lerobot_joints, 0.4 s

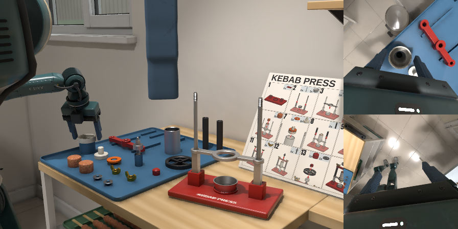R joints -19 122 33 112 -58 88 -145, 378 -325 383, 0 0 -100, 0 -100 0, 110. L joints -52 25 52 122 -145 82 56, 127 572 62, 7 34 -94, 98 -21 0, 74. Torso joints 477. Base. Camera 376 -652 425, 3 97 -24, 100 -3 -2
{"right_j1.pos": -19.0, "right_j2.pos": 122.4, "right_j3.pos": 32.7, "right_j4.pos": 111.5, "right_j5.pos": -58.1, "right_j6.pos": 87.7, "right_j7.pos": -144.5, "right_grip.pos": 100, "left_j1.pos": -52.1, "left_j2.pos": 25.0, "left_j3.pos": 51.7, "left_j4.pos": 122.1, "left_j5.pos": -145.4, "left_j6.pos": 82.0, "left_j7.pos": 56.4, "left_grip.pos": 67, "t1.pos": 477.2, "forward.pos": 0.0, "left.pos": 0.0, "turn_left.pos": 0.0}

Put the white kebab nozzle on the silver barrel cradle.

{"right_j1.pos": -19.0, "right_j2.pos": 122.3, "right_j3.pos": 32.7, "right_j4.pos": 111.5, "right_j5.pos": -58.1, "right_j6.pos": 87.7, "right_j7.pos": -144.5, "right_grip.pos": 100, "left_j1.pos": -52.0, "left_j2.pos": 24.9, "left_j3.pos": 51.4, "left_j4.pos": 121.9, "left_j5.pos": -145.6, "left_j6.pos": 81.8, "left_j7.pos": 56.4, "left_grip.pos": 45, "t1.pos": 477.2, "forward.pos": 0.0, "left.pos": 0.0, "turn_left.pos": 0.0}
